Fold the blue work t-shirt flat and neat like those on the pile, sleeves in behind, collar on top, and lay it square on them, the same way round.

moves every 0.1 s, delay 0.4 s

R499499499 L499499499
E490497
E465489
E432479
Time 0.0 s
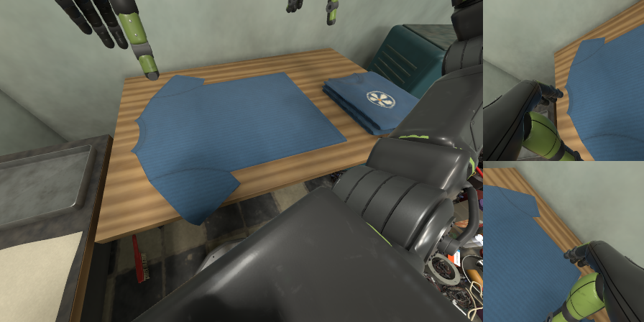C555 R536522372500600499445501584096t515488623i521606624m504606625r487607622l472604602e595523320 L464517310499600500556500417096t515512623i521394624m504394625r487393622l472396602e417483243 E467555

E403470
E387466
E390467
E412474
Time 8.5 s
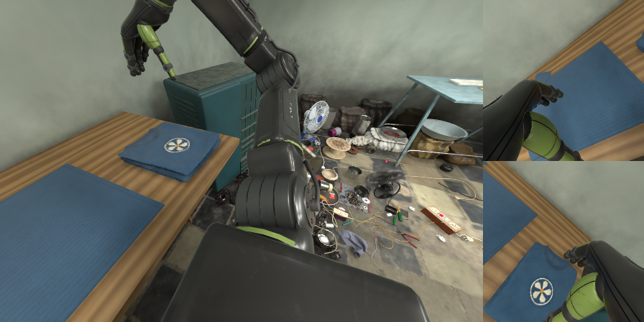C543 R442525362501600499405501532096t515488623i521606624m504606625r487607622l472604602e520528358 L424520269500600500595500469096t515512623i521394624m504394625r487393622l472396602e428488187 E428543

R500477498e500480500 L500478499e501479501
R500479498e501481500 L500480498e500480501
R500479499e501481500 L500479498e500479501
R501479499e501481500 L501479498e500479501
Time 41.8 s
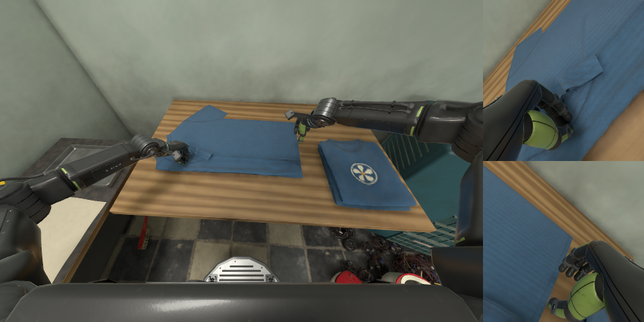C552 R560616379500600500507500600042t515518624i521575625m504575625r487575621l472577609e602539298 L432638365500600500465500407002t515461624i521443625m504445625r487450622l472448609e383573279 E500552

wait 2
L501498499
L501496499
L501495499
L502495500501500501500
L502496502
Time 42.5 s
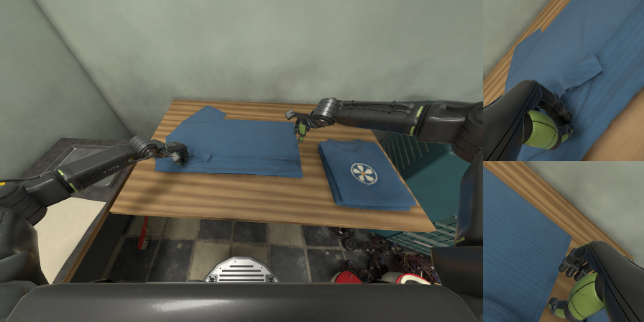C552 R560616379501600500507500600042t515518624i521575625m504575625r487575621l472577609e602539298 L431638363500600500465500407002t515461624i521443625m504445625r487450622l472448609e382572278 E500552

L503498503500500500500
L503499505500499500500t500504501i500498500m500496500r500492500l500492500
L504499507500498500500l501494500
Lr500492500l500494500
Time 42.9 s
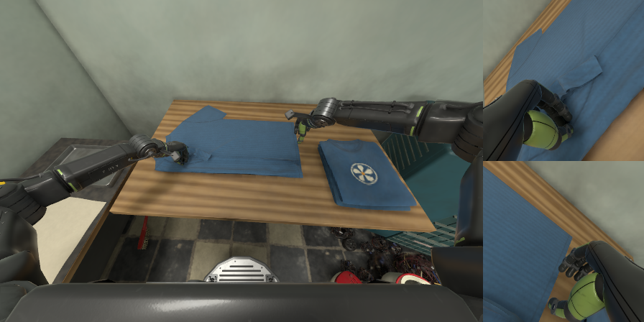C552 R560616379501600500507500600042t515518624i521575625m504575625r487575621l472577609e602539298 L432637364500600500465500406002t515461624i521444625m504446625r487450622l472448609e382572278 E500552

L501499501t500501500l500496500
hold
hold
L501499500
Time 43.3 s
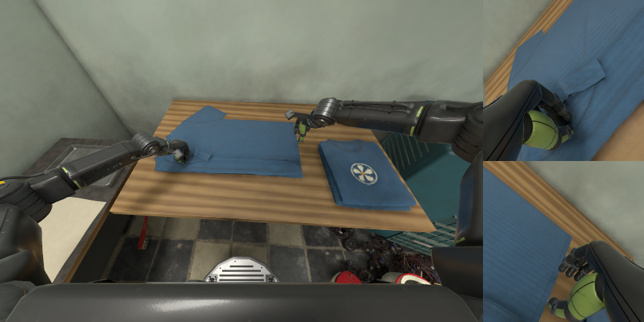C552 R560616379501600500507500600042t515518624i521575625m504575625r487575621l472577609e602539298 L433637366500600500466500406006t515464624i521442625m504443625r487445622l472443609e383573281 E500552

L501499503500499500500
L502498505500498500500
L503498507500498500500
L504498509500497500500
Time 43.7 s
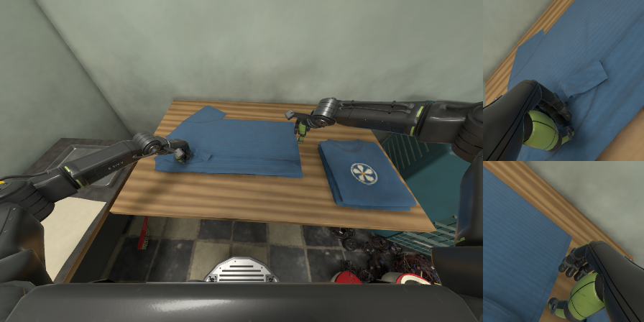C552 R560616379501600500507500600042t515518624i521575625m504575625r487575621l472577609e602539298 L433637367500600500466500406008t515465624i521442625m504442625r487441622l472439609e384573281 E500552

L505499510500497500500
L505499511501497500500
L505499511501497500500
L504499511500497500500
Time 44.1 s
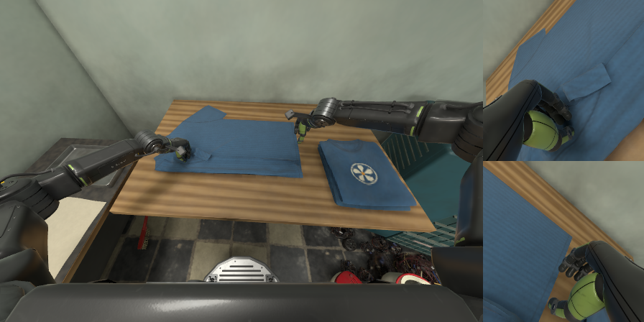C552 R560616379501600500507500600042t515518624i521575625m504575625r487575621l472577609e602539298 L434637369500600500468500405008t515465624i521442625m504442625r487441622l472439609e385573283 E500552

L504499511500497500500
L504498510500497500500
L505498509500497500500
L503498508
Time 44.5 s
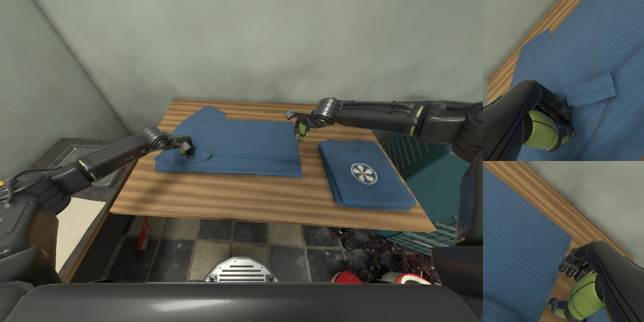C552 R560616379501600500507500600042t515518624i521575625m504575625r487575621l472577609e602539298 L436637374500600500473500404008t515465624i521442625m504442625r487441622l472439609e389574286 E500552

L503499505501498500500
L501499502
L501499500
hold
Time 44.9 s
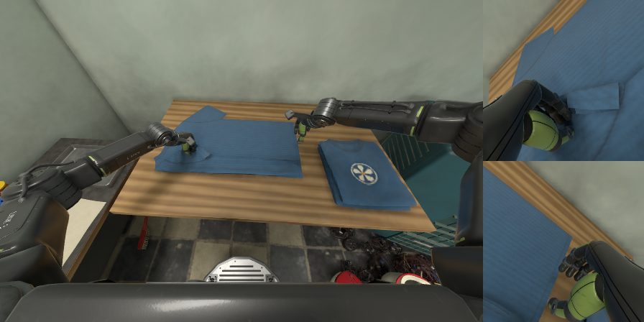C552 R560616379501600500507500600042t515518624i521575625m504575625r487575621l472577609e602538298 L438637379500600500477500403008t515465624i521442625m504442625r487441622l472439609e393575290 E500552

hold
hold
hold
hold
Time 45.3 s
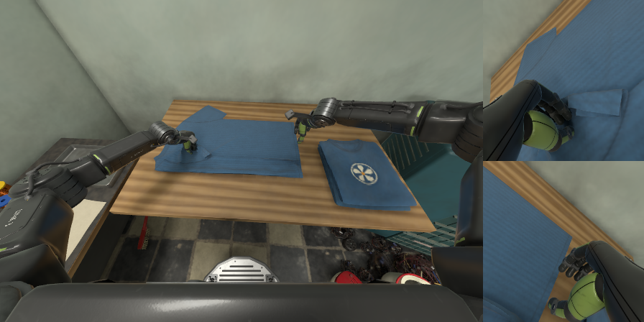C552 R560616379500600500507500600042t515518624i521575625m504575625r487575621l472577609e602538298 L438637381500600500479500402008t515465624i521442625m504442625r487441622l472439609e394575291 E500552

L501499501
L502499504
L503499507500499500500
L503499509
L504499510500499500500
L504498512500498500500
L504498513
L505499513500498500500
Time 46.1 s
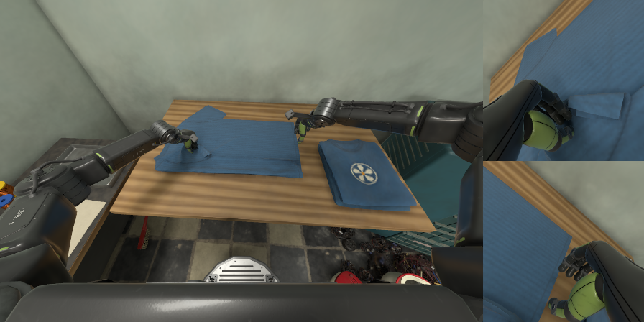C552 R560616379501600500507500600042t515518624i521575625m504575625r487575621l472577609e602538298 L439637383500600500479500402008t515465624i521442625m504442625r487441622l472439609e396575293 E500552

L505499513500498500500
L504499512
L504499511501499501500
L504499509500498501500
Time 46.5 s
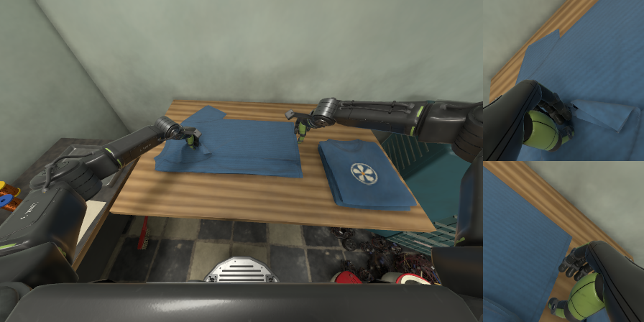C552 R560616379501600500507500600042t515518624i521575625m504575625r487575621l472577609e602538298 L441637388500600500481500402008t515465624i521442625m504442625r487441622l472439609e401575296 E500552

L503499507
L502499505
L501498502
hold
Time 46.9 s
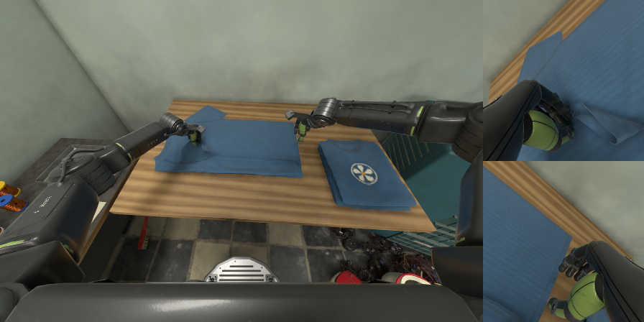C552 R560616379500600500507500600042t515518624i521575625m504575625r487575621l472577609e602538298 L443637394500600500484500401008t515465624i521442625m504442625r487441622l472439609e407575300 E500552

hold
hold
hold
L500499499
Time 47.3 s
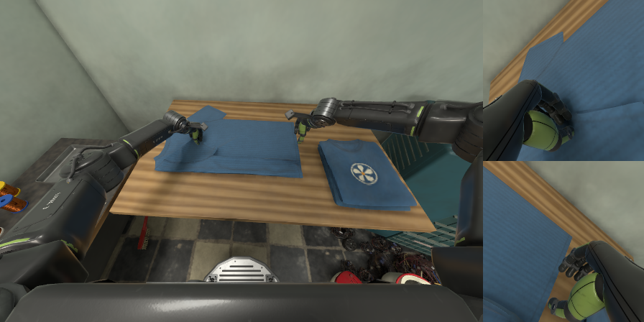C552 R560616379500600500507500600042t515518624i521575625m504575625r487575621l472577609e602538298 L444637396500600499485499401008t515465624i521442625m504442625r487441622l472439609e411575302 E500552

hold
L501499500501499499500t500511500i500489500m500489500r500490500l500491500
L502498503t500517500i500483500m500484500r501487500l500486500
L502498507502498500500m500485500
L503497510503498500500r500491500l500491500
L503497510503498500500
L503495510503497499500
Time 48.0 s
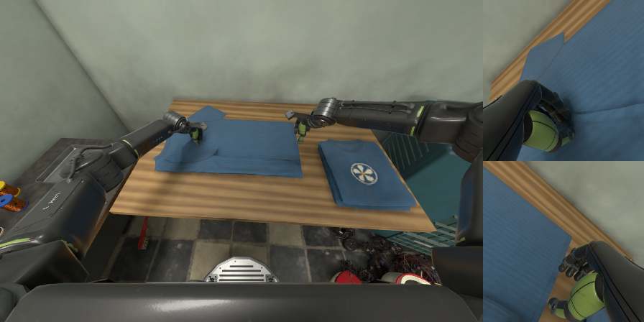C552 R560616379500600500507500600042t515518624i521575625m504575625r487575621l472577609e602538298 L444637397500600500486500401017t515469625i521437625m504437625r487436622l472435609e411575302 E500552

L501492509503497499500
L501487508503498500500
L500482507503499500500
L500478506502499500500
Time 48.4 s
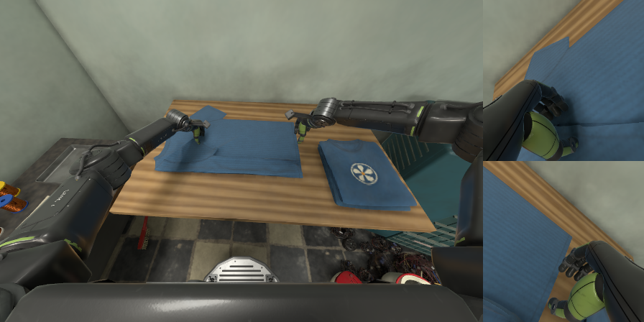C552 R560616379500600500507500600042t515518624i521575625m504575625r487575621l472577609e602538298 L445636402501600503489504401041t515481624i521425625m504425625r487425622l472423609e415575304 E500552

L499476504502498500500
L500476502
L499478501502499500500
L500481500
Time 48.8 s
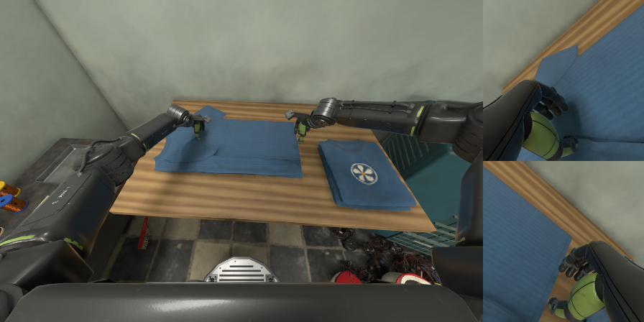C552 R560616379500600500507500600042t515518624i521575625m504575625r487575621l472577609e602538298 L445630406501600508491508401042t515482624i521425625m504425625r487424622l472423609e417573306 E500552

L500486499
L500493499
hold
hold
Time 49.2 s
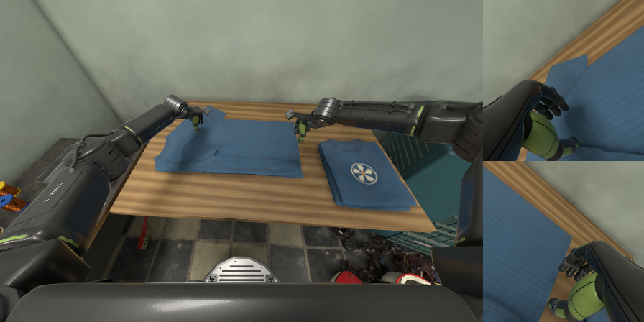C552 R560616379500600500507500600042t515518624i521575625m504575625r487575621l472577609e602538298 L445621407501599510493510401042t515482624i521425625m504425625r487424622l472423609e415569307 E500552

hold
R495499496 L497498491
R490499492 L494498484
R486500489 L490500479499500500500
R484501487 L489500476498500500500
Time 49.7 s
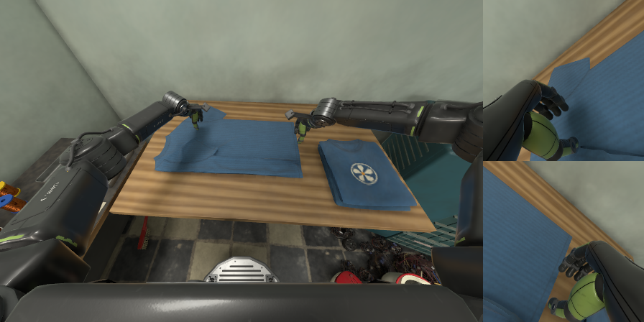C552 R560616379500600500507500600042t515518624i521575625m504575625r487575621l472577609e602538298 L445619407501599510493510401042t515482624i521425625m504425625r487424622l472423609e415567307 E500552

R482503486 L488500472498500500500
R481505485 L487501470498500500500
R480508484 L486503469497500500500
R480509483 L486503469497500500500
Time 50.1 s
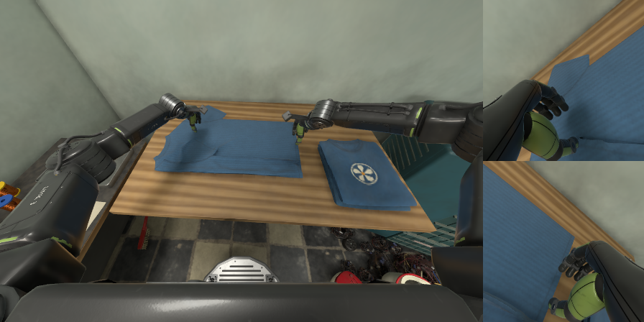C552 R556617376500600500507500600042t515518624i521575625m504575625r487575621l472577609e602538298 L443619402501600510493510401042t515482624i521425625m504425625r487424622l472423609e408568303 E500552

R481510484e491504507 L485504469497500500500
R483512485e492505506 L486505469496500500500e481503481
R485514486e492506506 L487506472
R487515486 L488507474497500500500
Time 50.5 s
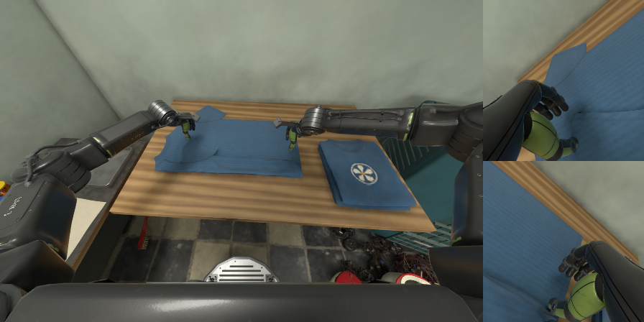C552 R548619370501600500507500600042t515518624i521575625m504575625r487575621l472577609e601540300 L438620390500600507494507400042t515482624i521425625m504425625r487424622l472423609e397568296 E500552

R488516488 L489510477
R490517490 L490515479
R492517492 L492519483
R495516493 L494521486
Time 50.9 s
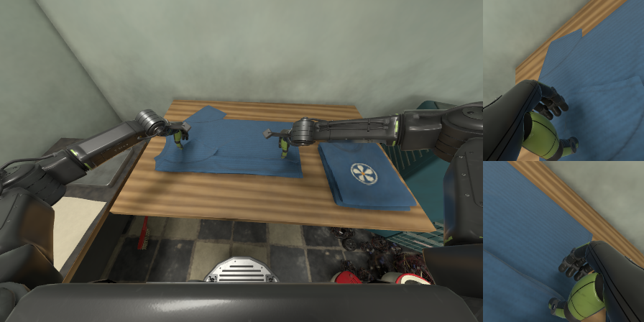C552 R541625364500600500507500600042t515518624i521575625m504575625r487575621l472577609e598542302 L432623378500600503494503400042t515482624i521425625m504425625r487424622l472423609e388569287 E500552

R497514494 L495520488
R497511495 L497515491
R498506497 L498507495
hold
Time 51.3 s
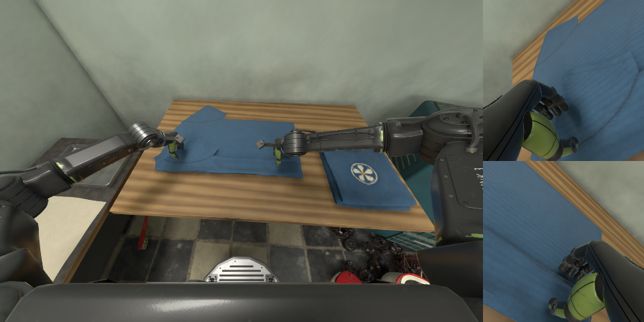C552 R536632360501600500507500600042t515518624i521575625m504575625r487575621l472577609e595547304 L427629369500600501494501400042t515482624i521425625m504425625r487424622l472423609e383570281 E500552

R501499499
hold
hold
hold
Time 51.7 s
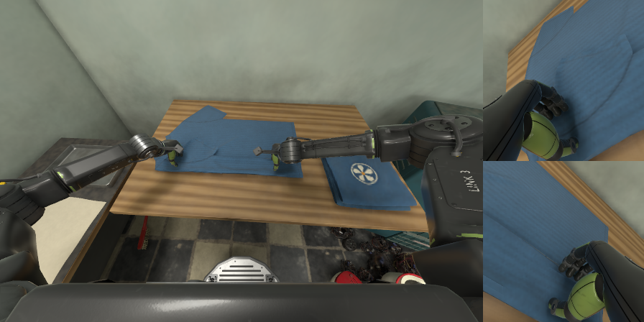C552 R535637358501600500507500600042t515518624i521575625m504575625r487575621l472577609e594551305 L426636365500600501494501400042t515482624i521425625m504425625r487424622l472423609e381572278 E500552

R501499499 L501499500
R502499499 L502499500
hold
L501498499
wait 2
R500500499
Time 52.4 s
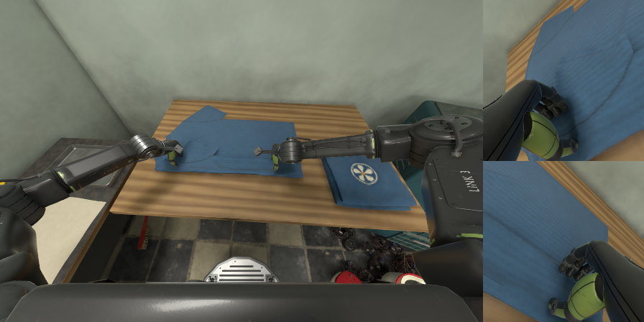C552 R535637358501600500507500600042t515518624i521575625m504575625r487575621l472577609e594551305 L426636366500600501494501400042t515482624i521425625m504425625r487424622l472423609e382572278 E500552

L500500499
R500501499 L500501499
R501501500 L501501499
R501501499 L501501499
R501501499
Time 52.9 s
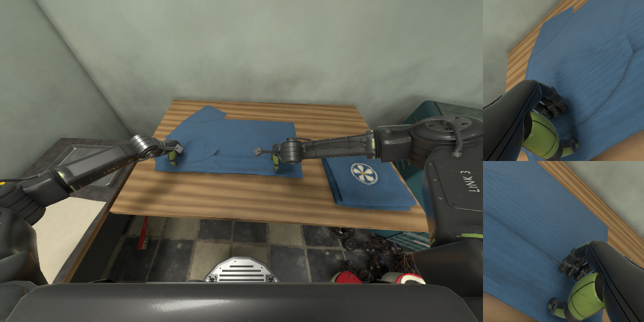C552 R535637358501600500507500600042t515518624i521575625m504575625r487575621l472577609e594551305 L426636366500600501494501400042t515482624i521425625m504425625r487424622l472423609e382572278 E500552

R501501499 L501500499
R500501499 L501500499
R500501499 L501501499
L500501499
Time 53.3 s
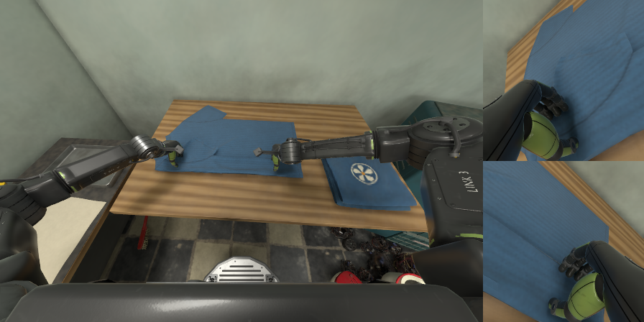C552 R535638358501600500507500600042t515518624i521575625m504575625r487575621l472577609e594551305 L426637366500600501494501400042t515482624i521425625m504425625r487424622l472423609e382572278 E500552

R501501498 L500501498
R501501496 L500500496
R500501494 L501500494
R500501493 L500500492
